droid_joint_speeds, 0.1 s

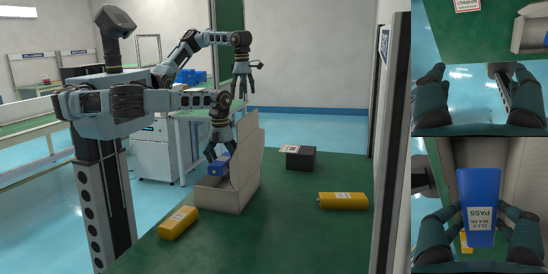R joints 95 9 -100 79 97 -81 66, 485 22 138, 1 1 -100, 100 5 1, 50, tips 19 -33 130, 19 34 131, -19 34 131, -19 -33 131. L joints -9 129 16 104 -52 85 -69, 420 359 321, 0 0 -100, 0 -100 0, 112, tips 19 66 131, 19 -66 131, -19 -66 131, -19 66 131. Torso joints 690. Base. Camera 975 -894 543, -50 82 -29, 86 50 -7

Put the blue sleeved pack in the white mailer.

[0.09, -0.06, -0.08, -0.04, 0.12, 0.05, 0.00, 0.68, 0.000, 0.000, 0.000, 0.000, 0.000, 0.000, 0.000, 0.000, 0.000, 0.000, 0.000, 0.000, 0.01, 0.04, 0.04, -0.02, 0.04, 0.04, 0.01, 0.00, 0.000, 0.000, 0.000, 0.000, 0.000, 0.000, 0.000, 0.000, 0.000, 0.000, 0.000, 0.000, -0.019, 0.000, 0.000, 0.00]
